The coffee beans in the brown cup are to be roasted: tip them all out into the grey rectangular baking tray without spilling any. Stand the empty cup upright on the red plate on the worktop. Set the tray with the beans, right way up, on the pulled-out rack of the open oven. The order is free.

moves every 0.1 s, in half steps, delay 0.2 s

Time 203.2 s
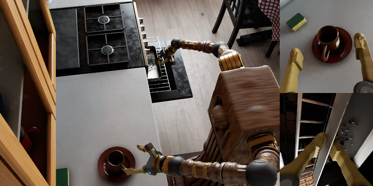C556 R530933599450586492415450487003e618856566 L492818383425555537543500590100e598747341

hold
hold
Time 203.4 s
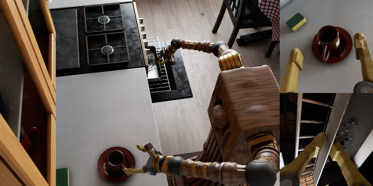C556 R530933599451587492414450487003e619855566 L492818383425555537543500590100e598747341

R504496499500500500512
hold
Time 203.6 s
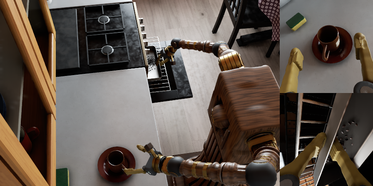C556 R530933599451587492414450487003e619855566 L492818383425555537543500590100e598747341

hold
hold
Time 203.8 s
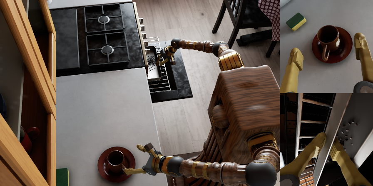C556 R530933599451587492414450487004e618855566 L492818383425555537543500590100e598747341

R504500499501500502504
hold
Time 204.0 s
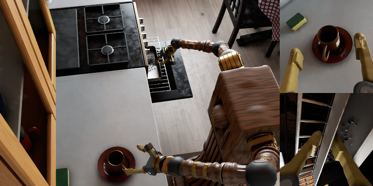C556 R530932599451587492414450487018e619855566 L492818383425555537543500590100e598747341

R504496499
R508486499
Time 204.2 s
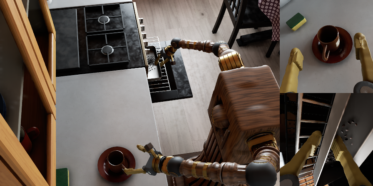C556 R530932599451587492414450487022e619855566 L492818383425555537543500590100e598747341

R515472501500500500508
R524452502
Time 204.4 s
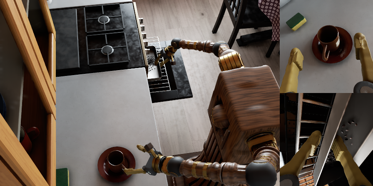C556 R530932599450587493414450487022e619855566 L492818383425555537543500590100e598747341

R536436504498500501520e528470517
R546420504e542464516
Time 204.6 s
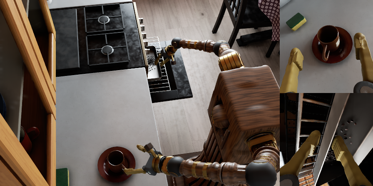C556 R531931600450587493414450487030e620854567 L492818383425555537543500590100e598747341

R558414506498500501520e551464511
R566410505e555460509
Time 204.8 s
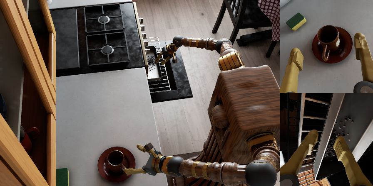C556 R533926600450587493414450487040e624851568 L492818383425555537543500590100e598747341

R567416507e549464505
R556432507e536470504
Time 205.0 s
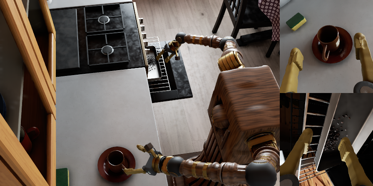C556 R537919601450586493415450487060e630848569 L492818383425555537543500590100e598747341

R542452504e518480504
R524472502e500488506
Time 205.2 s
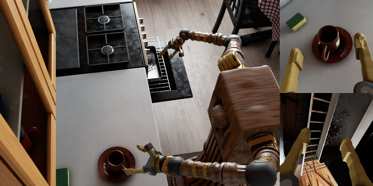C556 R542912601450586493415450487060e636845569 L492818383425555537543500590100e598747341

Re488494509
hold
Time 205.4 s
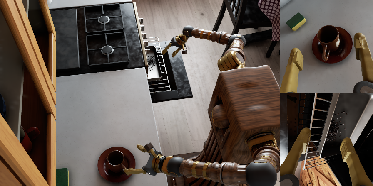C556 R546908602450586493415450487060e640844568 L492818383425555537543500590100e598747341

R504498500
hold
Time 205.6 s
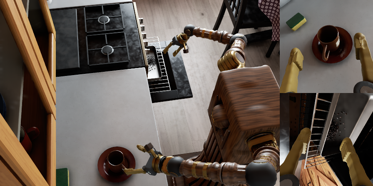C556 R547906602450586493415450487060e641843568 L492818383425555537543500590100e598747341

hold
hold
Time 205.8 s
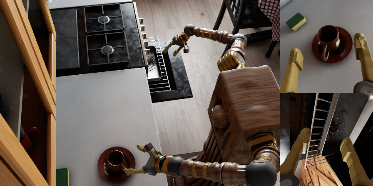C556 R547906602450586493415450487060e641843568 L492818383425555537543500590100e598747341

hold
hold
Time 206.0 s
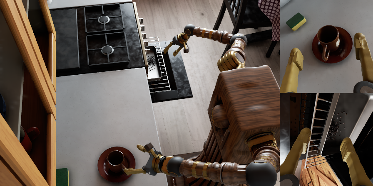C556 R548906602450586493415450487060e641843568 L492818383425555537543500590100e598747341

hold
hold
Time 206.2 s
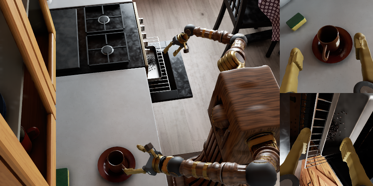C556 R548906602450586493415450487060e641843568 L492818383425555537543500590100e598747341

hold
hold
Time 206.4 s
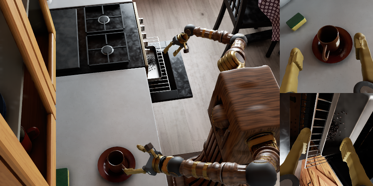C556 R548906602450586493415450487060e641843568 L492818383425555537543500590100e599747341

hold
hold
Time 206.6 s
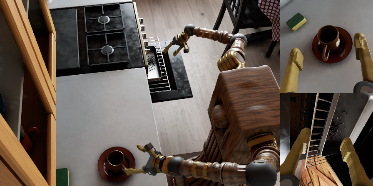C556 R548906602450586493415450487060e641843568 L492818383425555537543500590100e598747341

hold
hold
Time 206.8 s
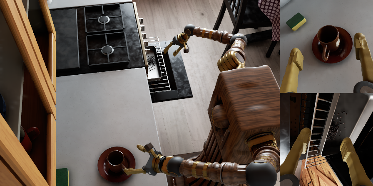C556 R548906602450586493415450487060e641843568 L492818383425555537543500590100e598747341

done
